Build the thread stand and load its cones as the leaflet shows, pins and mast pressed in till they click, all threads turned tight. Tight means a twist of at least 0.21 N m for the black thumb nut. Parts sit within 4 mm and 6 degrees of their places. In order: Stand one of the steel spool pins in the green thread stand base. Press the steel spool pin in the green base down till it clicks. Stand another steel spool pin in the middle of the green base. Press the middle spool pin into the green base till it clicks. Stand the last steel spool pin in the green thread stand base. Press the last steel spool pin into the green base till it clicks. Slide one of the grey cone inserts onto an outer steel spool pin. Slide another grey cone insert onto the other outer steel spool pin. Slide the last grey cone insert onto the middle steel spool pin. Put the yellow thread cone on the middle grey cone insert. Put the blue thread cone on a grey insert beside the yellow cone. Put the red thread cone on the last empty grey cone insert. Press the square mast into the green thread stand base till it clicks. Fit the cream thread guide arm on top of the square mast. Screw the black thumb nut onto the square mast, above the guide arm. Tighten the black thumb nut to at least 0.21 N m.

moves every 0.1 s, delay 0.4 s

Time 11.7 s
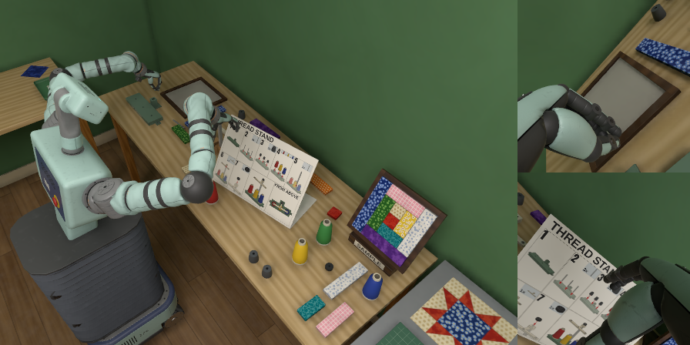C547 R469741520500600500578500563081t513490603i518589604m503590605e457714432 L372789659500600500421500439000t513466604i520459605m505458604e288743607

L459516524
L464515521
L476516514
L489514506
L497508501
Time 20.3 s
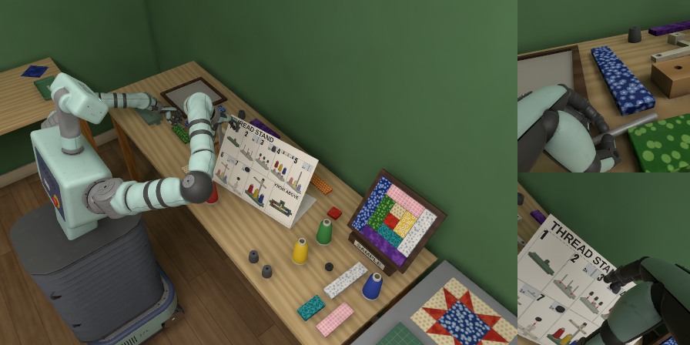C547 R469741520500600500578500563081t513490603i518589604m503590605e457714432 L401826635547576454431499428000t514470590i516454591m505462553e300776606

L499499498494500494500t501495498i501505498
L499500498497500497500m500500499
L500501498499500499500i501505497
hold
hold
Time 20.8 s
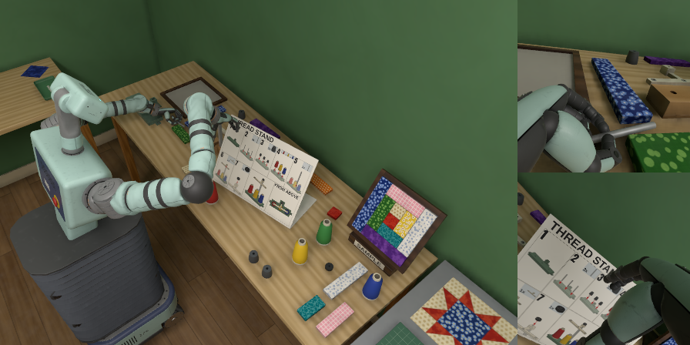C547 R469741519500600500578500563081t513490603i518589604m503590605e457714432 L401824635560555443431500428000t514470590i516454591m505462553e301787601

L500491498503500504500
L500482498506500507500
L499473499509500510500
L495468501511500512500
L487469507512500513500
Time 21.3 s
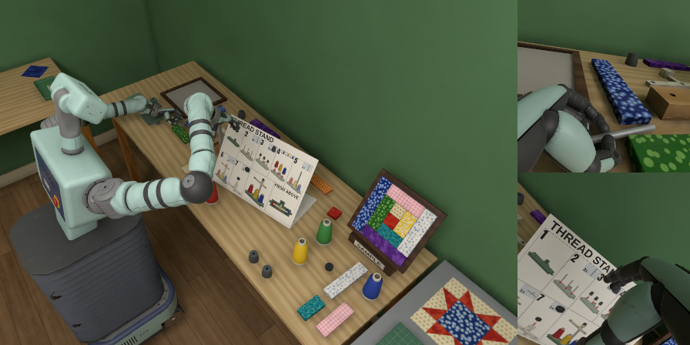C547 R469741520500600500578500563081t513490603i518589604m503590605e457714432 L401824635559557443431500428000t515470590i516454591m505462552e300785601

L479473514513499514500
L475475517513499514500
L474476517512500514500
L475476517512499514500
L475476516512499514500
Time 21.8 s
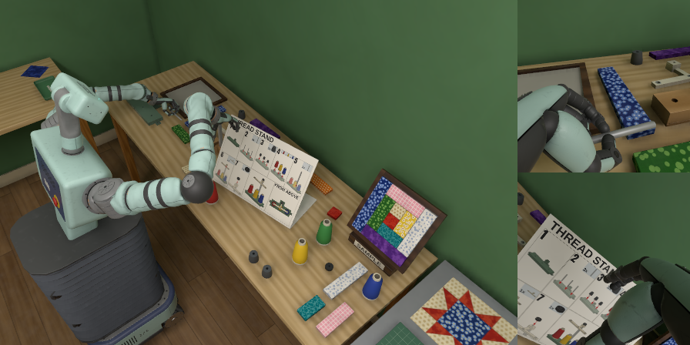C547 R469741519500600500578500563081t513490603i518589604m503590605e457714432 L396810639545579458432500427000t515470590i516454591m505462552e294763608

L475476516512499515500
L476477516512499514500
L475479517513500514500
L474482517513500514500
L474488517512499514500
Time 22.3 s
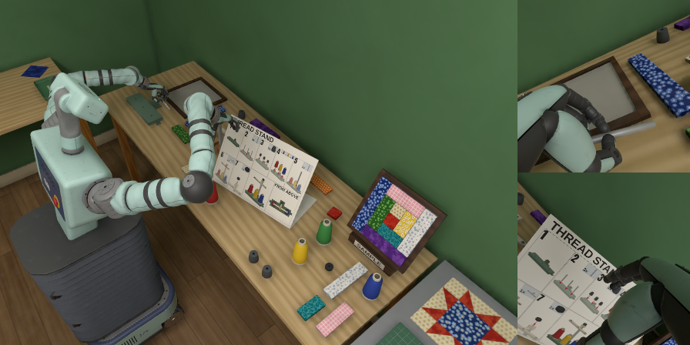C547 R469741520500600500578500563081t513490603i518589604m503590605e457714432 L381799649522595479433499426000t515470590i516454591m505462552e290748608

L474494518512499514500
L473499519513499514500
L472504518513499514500
L471507519513499514500
L471508519513499515500
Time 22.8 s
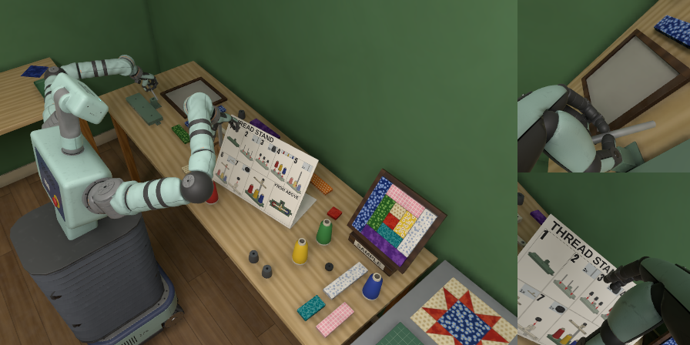C547 R469741520500600500578500563081t513490603i518589604m503590605e457714432 L366792661496600503434499425000t515470590i516454591m505462552e287741607

L471508519512499515500
L472508519512499514500
L474508518512499513500
L476509515511499511500
L484511510507499508500
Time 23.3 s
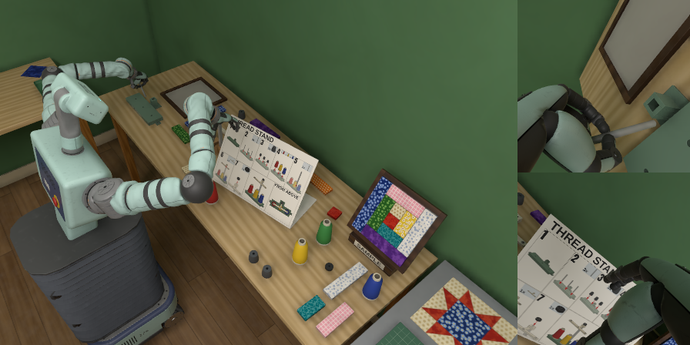C547 R469741520500600500578500563081t513490603i518589604m503590605e457714432 L350796673469592525436500424000t515470590i516454591m505462552e285741606

L492513504504500504500
L497508501
hold
hold
L500498498
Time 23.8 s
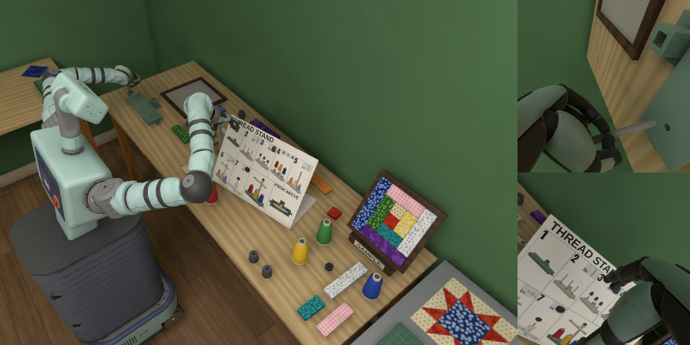C547 R469741520500600500578500563081t513490603i518589604m503590605e457714432 L339802681454580539436501423000t515470590i516454591m505462552e285744606

hold
hold
hold
L500497498
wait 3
R491504507500497500500 L503497493501504501500
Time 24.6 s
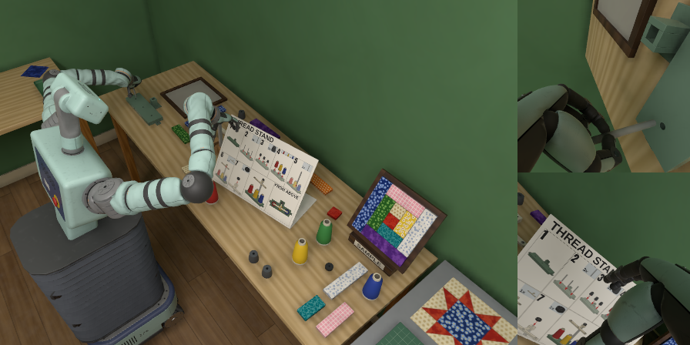C547 R469741520500600500578500563081t513490603i518589604m503590605e457714432 L339803681454580539436501423000t515470590i516454591m505462552e285744606

R481510517500495500500 L508495488501508501500
R472514525500492500500 L512493483502513501500
R466517531500490500500 L514491479502516501500
R463519533501490500500 L515491477502517501500
R463520533501490500500 L515491477502517500500
R464520533501489500500 L515491477502518501500
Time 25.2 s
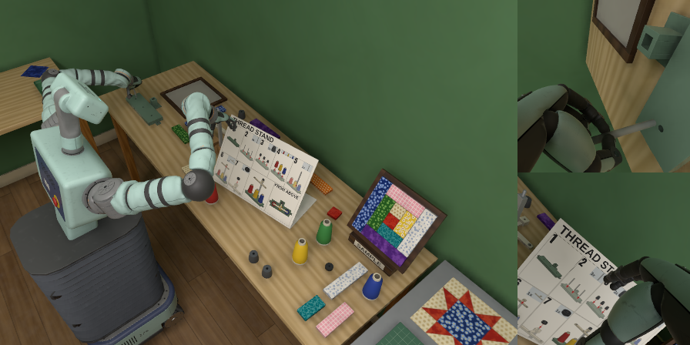C547 R464744525500600500574500567081t513490603i518589604m503590605e458715438 L342802677457579544430501429000t515470590i516454591m505462552e283742605

R464519533500489501500 L515493477503518501500
R464519534500489501500 L516495477503518500500
R464520534501490500500 L515498477502517501500
R464520533501490500500 L515500477502517501500
R464519533501489500500 L515501478502518501500
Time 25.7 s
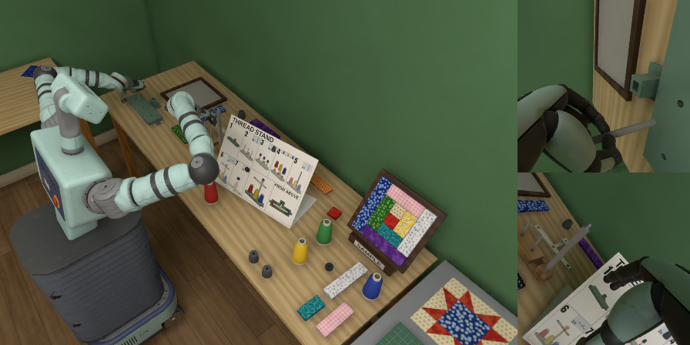C547 R444755544501600500560500580081t513490603i518589604m503590605e459718458 L351798666472576559411502455000t515470590i516454591m505462552e279735602

R464519533501489500500 L515503478502518501500
R464519534501489500500e484519539 L515503478502517501500
R464519534501489500500e482522538 L514502479502516500500
R465519533501490501500 L512503482502514500500
R465519533501490501500 L507507488501509501500
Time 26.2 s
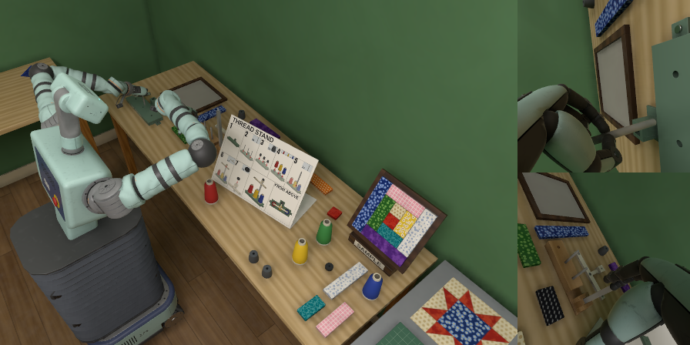C547 R424767563501600499542500591081t513490603i518589604m503590605e453724481 L360799655493572569401502487000t515470590i516454591m505462552e277733601

R465518534501489500500 L503510493500505500500
R467518532501490500500 L501506496
R470516528501491500500
R478511521501493500500
R486507513501496500500e483503512
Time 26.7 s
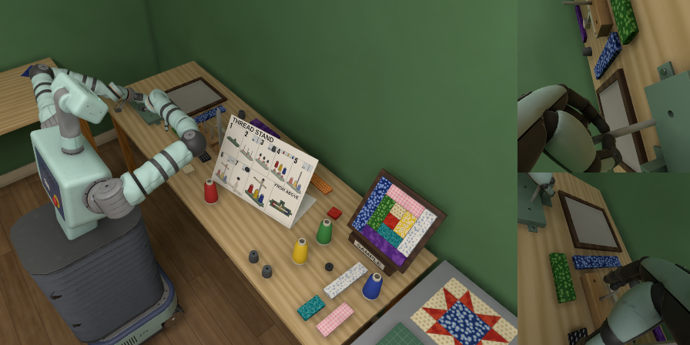C547 R406777581500600499526501597081t513490603i518589604m503590605e444732497 L366802646508570571401501510000t515470590i516454591m505462552e277735601

R493503506502498500500e491499506
hold
hold
R501498498500500500500
hold
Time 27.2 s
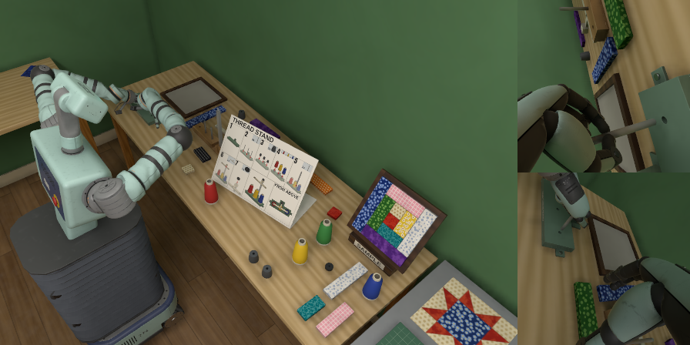C547 R392786595500600499511501599081t513490603i518589604m503590605e430737509 L367804646510570571401501512000t515470590i516454591m505462552e277736601

R500498499 L499499499
L500503500
L500507502
L500506501
L500504499
L500504498
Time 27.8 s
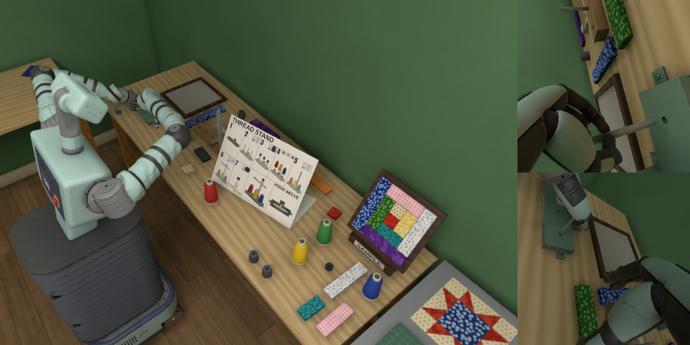C547 R392786595500600500510500599081t513490603i518589604m503590605e430737509 L367804646510570570401501512000t515470590i516454591m505462552e278737602

L499504499501500500500
L499503499
L499503498
L500502498
hold
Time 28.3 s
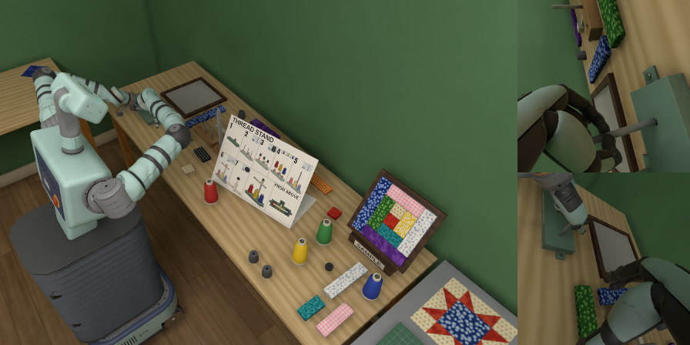C547 R392786596500600500510500599081t513490603i518589604m503590605e430737509 L367808647510570571401501512000t515470590i516454591m505462552e278740602

hold
L500498499
hold
hold
hold
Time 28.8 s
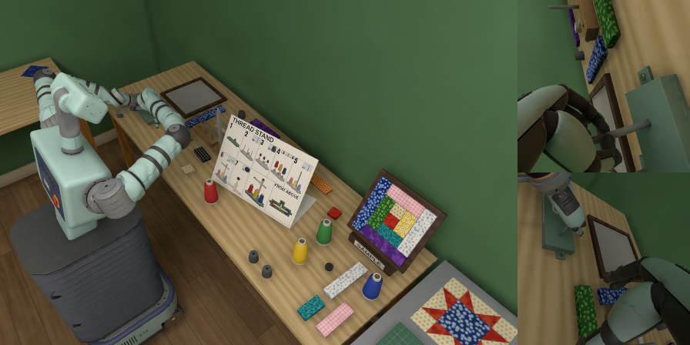C547 R392786595500600500510500599081t513490603i518589604m503590605e430737509 L367809647510570571401501512000t515470590i516454591m505462552e278741603

Lt501496499
L499499498t500498500i500502499
L499500498t500501500i500499500
hold
Lt500502500i500498500
Lt500503500i500497500
Lt500505500i499495500
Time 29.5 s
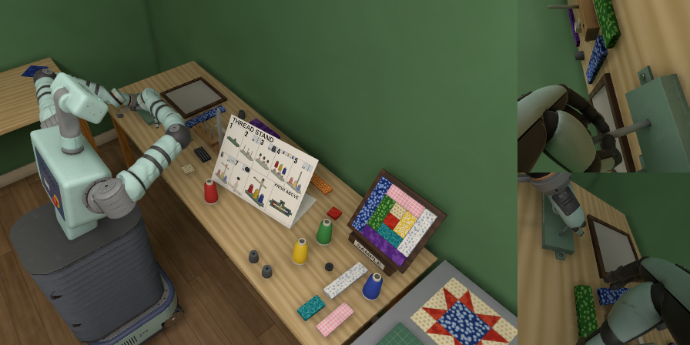C547 R392786595500600500510500599081t513490603i518589604m503590605e430737509 L367809647510570571401501512000t515470591i516454591m505462552e278741603

Lt499509501i498489500m500501504
Lt499507501m500502506
Lt499504500m500502506
Lt500501499m500500505
Lm500499504
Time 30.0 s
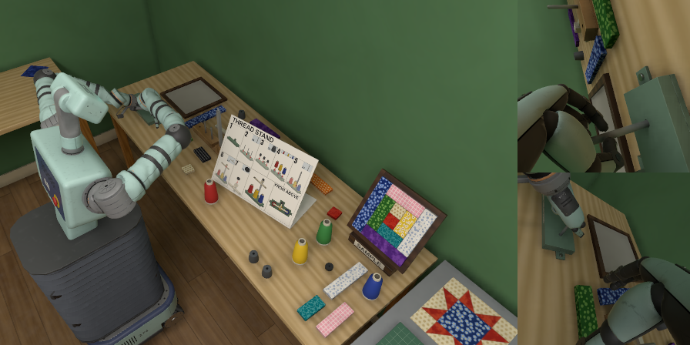C547 R392786596500600500510500599081t513490603i518589604m503590605e430737509 L367810647510570571401501512008t514476591i515448591m505463553e278741603

Lm500499503
L499499498
hold
hold
L500499498
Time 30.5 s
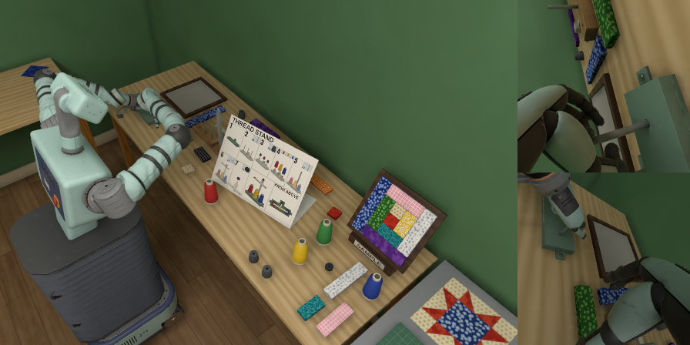C547 R392786596500600500510500599081t513490603i518589604m503590605e430737509 L367810647510570571401501512015t514480590i514441591m505464561e278741603

hold
L499498497
L498489490
L497478482
L497468481
L498461487
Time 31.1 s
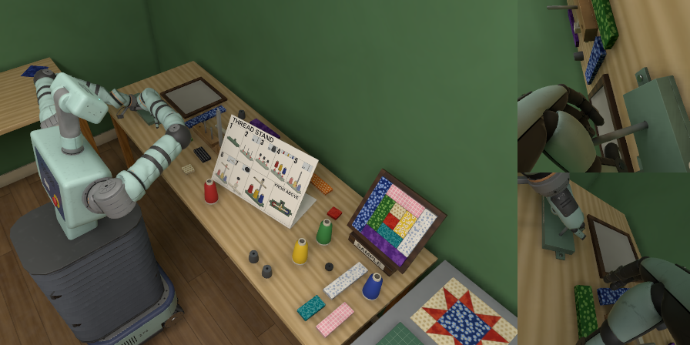C547 R392786596500600500510500599081t513490603i518589604m503590605e430737509 L367810647510570571401501512015t514480590i514441591m505464562e278742603

L499464492
L499473496
L499484498
hold
hold
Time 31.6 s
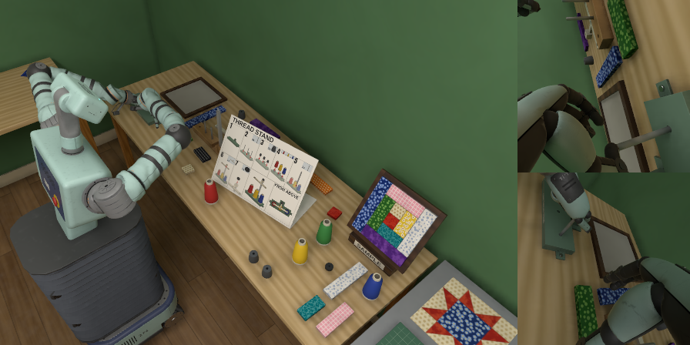C547 R392786595500600500510500599081t513490603i518589604m503590605e430737509 L366796640510570571401501512015t514480590i514441591m505464562e276728598

hold
Lt500502503i500498504m500500503
Lt500508510i500490511m499498516
Lt501519514i502479514m498484533
Lt499526510i504476508m500456538
Lt499522503i505482502m501454527
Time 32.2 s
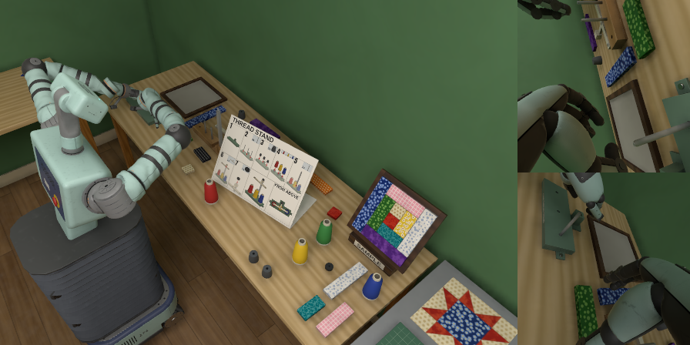C547 R392786596500600500510500599081t513490603i518589604m503590605e430737509 L366791639510570571401501512015t514480590i514441591m505464562e275725597

Li505490499m502463510
Lm501482500
Lm500492499
hold
hold
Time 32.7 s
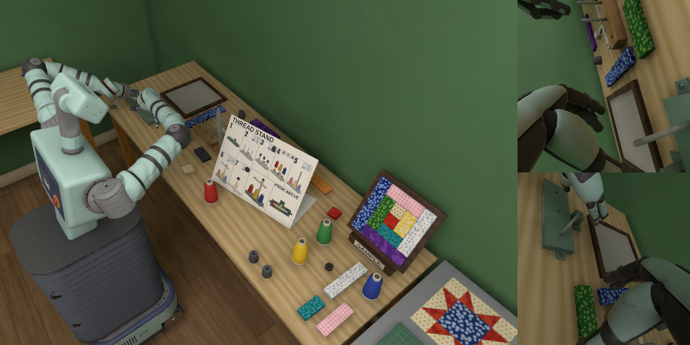C547 R392786596500600500510500599081t513490603i518589604m503590605e430737509 L366791639510570571401501512077t513507604i518413605m505423606e275725597

hold
R508498488500504500500 L500498500496500501500t499493502i500502501m500502500
R517498477500508500500 L501499502491500502500t499487501i500508501m500508500
R525498467500511500500 L503498503487500502500t500484501i500512501m500512500
R531499460500514500500 L504498504484499502500t500488500i500511500m500512500
R534499457500515500500e530494470 L504499505482500502500t500489500i500510500m500512500
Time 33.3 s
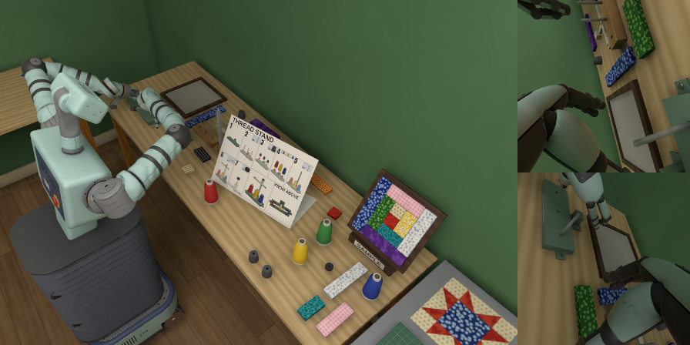C547 R392786595500600500511500599081t513490603i518589604m503590605e431736508 L366791639509571570401501512081t513510603i520411604m505411605e275725597

R534499456499515500500 L504500505482500502500t500487500i500511500m500512500
R534499456499515500500 L504500504482500502500t500488500i500511500m500512500
R534498457499516500500 L504499504482500502500t500495500i500511500m500512500
R534498457499516500500 L505499504482500502500t500497500i500505500m500505500
R535499456499516500500 L504500504482500502500t500498500i500505500m500505500
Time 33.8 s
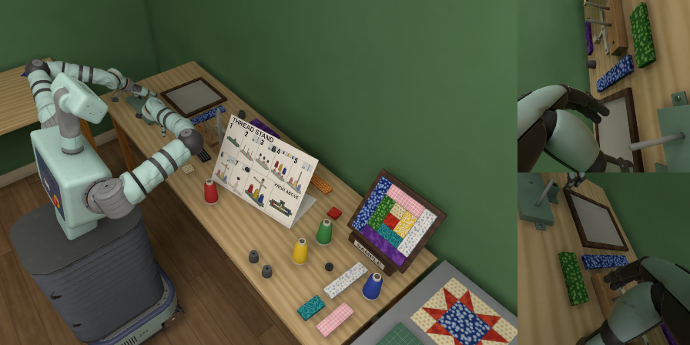C547 R407786576500600501534499594081t513490603i518589604m503590605e447732493 L368792642506588548401500512051t513491605i520427606m505427605e278730600

R535499456499516500500e516498463 L504500504483500502500t500496499i500503499m500501499
R534499457499515500500 L504499503485500502500t500499500i500503500m500502500
R532499459499514500500 L502500502489500502500t500498500i500502500m500501500
R528499463499513500500 L501500501493500501500t500495499i500503499m500503499
R521498471499510500500 L500498500496500500500t500500501i500500499m500501500
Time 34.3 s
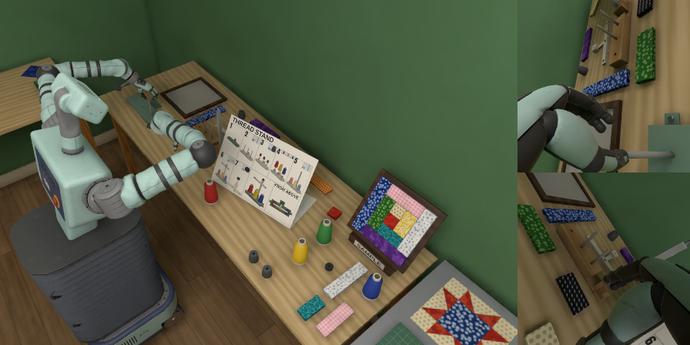C547 R426786553500600501560499580081t513490603i518589604m503590605e458728472 L370793644502599516401500512030t513482605i520439606m505440605e285740606

R515498480499507500500 Lt500501500i500499500
R508499489499504499500
R502499496
L500499499
hold
